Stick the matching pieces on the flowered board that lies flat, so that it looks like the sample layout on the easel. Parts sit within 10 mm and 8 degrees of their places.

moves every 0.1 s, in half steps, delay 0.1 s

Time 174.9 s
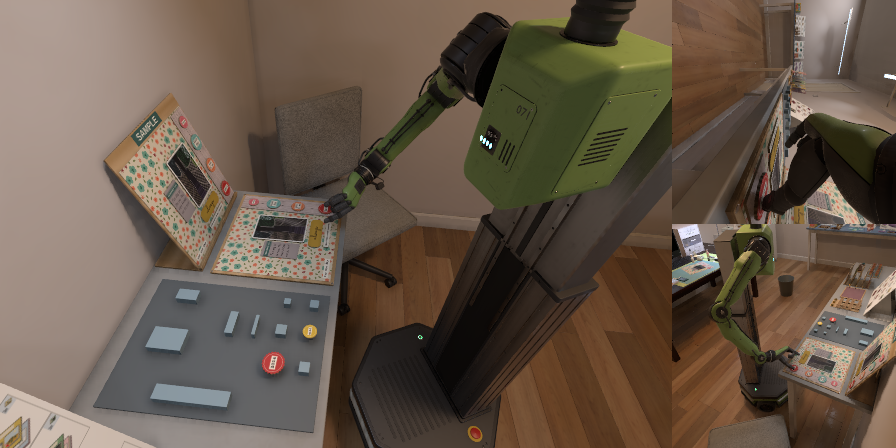C544 R501681453418555482509481402063t523493624i515600625m506543574r490541566e575595490

R534452528498464498500t492496499
R539454536496466501500t490501501
R541454545494466503500t492503501
R544452551494466503500t496502501
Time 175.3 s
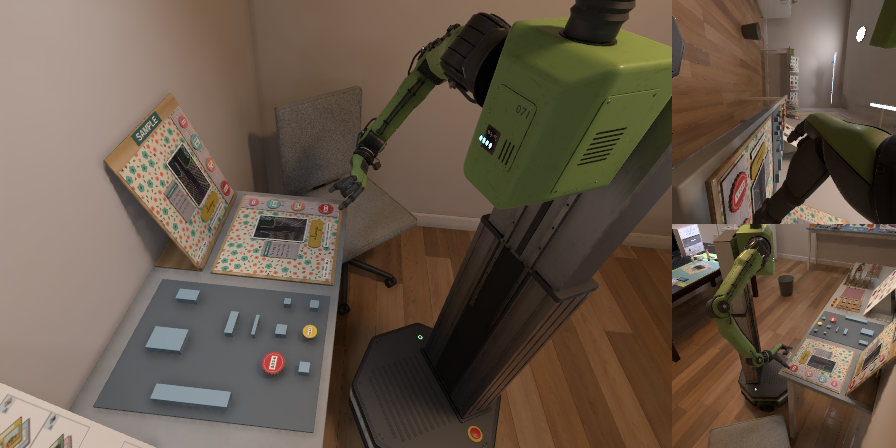C544 R509671459426554460533478408073t518486622i515605623m506543574r490541566e567583496

R542450553492470503500
R540450552492474503500
R532458543492480503500
R522466533494484503500
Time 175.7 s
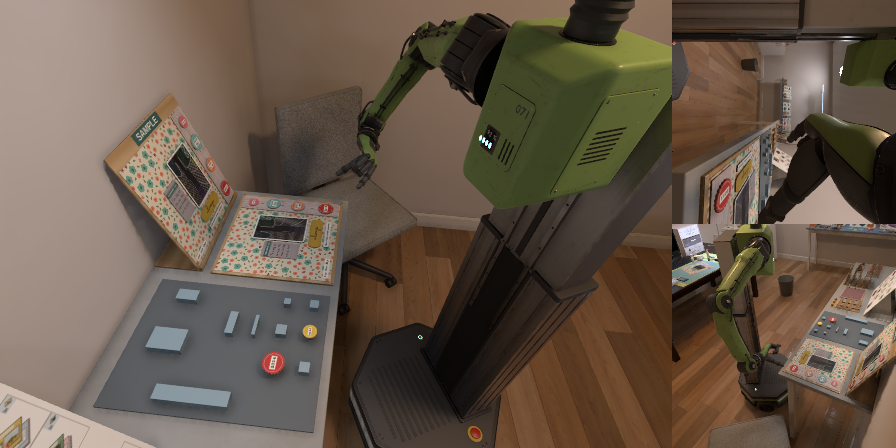C544 R518661469435551443552475418072t515488623i515605623m506543574r490541566e561576498

R511480518
hold
hold
hold
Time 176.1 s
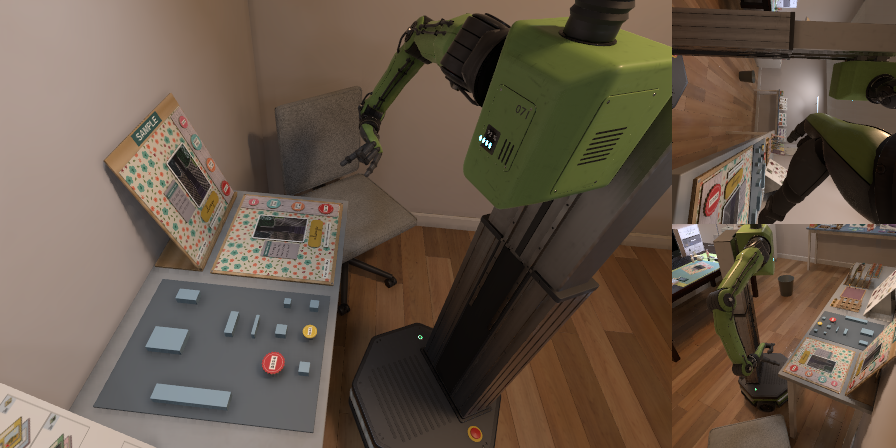C544 R520657472438549439556474422072t515488623i515605623m506543574r490541566e560575498

hold
hold
hold
hold
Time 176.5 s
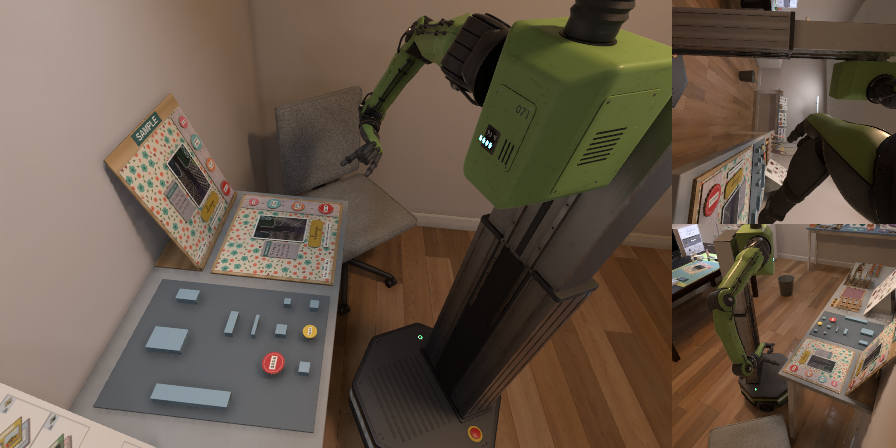C544 R520657472438549439556474422072t515488623i515605623m506543574r490541566e560575498

hold
hold
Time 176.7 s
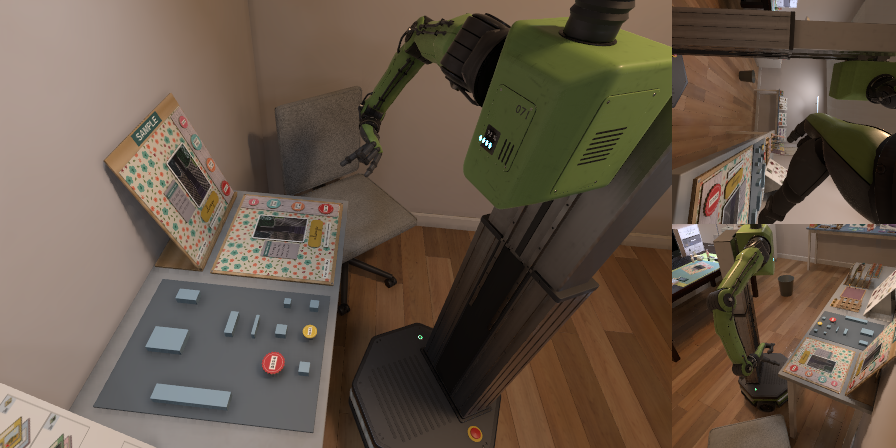C544 R520657472438549439556474422072t515488623i515605623m506543574r490541566e560575498

hold
hold
hold
hold
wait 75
done
